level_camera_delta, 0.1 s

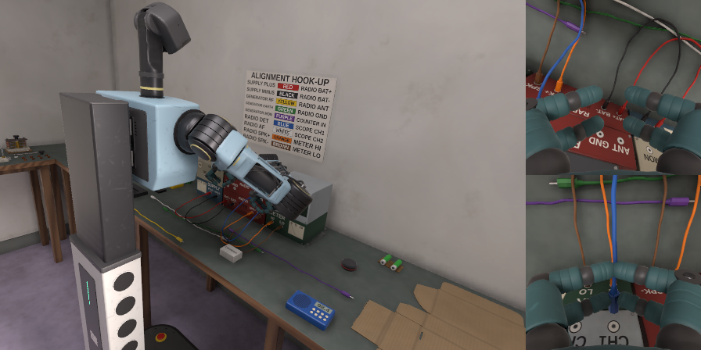R 54 520 1034, 2 100 4, -78 -1 63, 0, tips 19 -5 107, 19 6 107, -19 11 108, -19 -10 107. L -134 461 1138, 1 100 1, -97 1 24, 19, tips 19 18 109, 19 -18 109, -19 -18 109, -19 18 109. Base. Camera 1403, 3 32 95, 100 -10 0

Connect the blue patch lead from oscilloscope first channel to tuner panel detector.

R506496508500500500501t500509493i500486488m500484487r500514488 L500500500500500500499t500500500i500500500m500499499r500500500 B500500500
